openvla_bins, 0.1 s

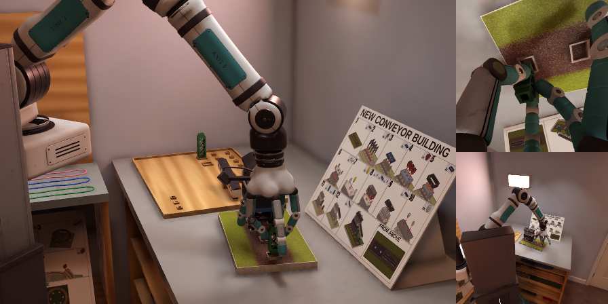R 94 167 1415, 6 96 27, 90 -17 41, 16, tips 0 -17 146, 89 -29 145, 7 9 143, -11 16 147, -89 -29 145. Base. Camera 661, -2 -95 -30

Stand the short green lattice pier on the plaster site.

128 130 129 128 127 129 2 128 128 128 128 128 128 128 128 128 128 128 128 128 128 128 128 128 128
